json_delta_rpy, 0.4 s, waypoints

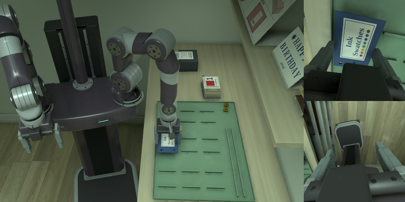R 327 -123 308, 0 0 -100, 0 -100 0, 94. L 180 337 44, 0 0 -100, 23 97 0, 89. Base. Camera 1040 132 1122, -72 12 -69, 18 98 -3

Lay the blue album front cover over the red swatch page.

{"right": {"position": {"x": 0.0, "y": -0.4, "z": 0.0}}, "left": {"position": {"x": -52.4, "y": 46.2, "z": 53.5}, "rotation": {"roll": 0.1, "pitch": 0.0, "yaw": 0.0}, "grip": 0.92}, "base": {"forward": -0.3, "left": 0.0, "turn_left": 0.0}}
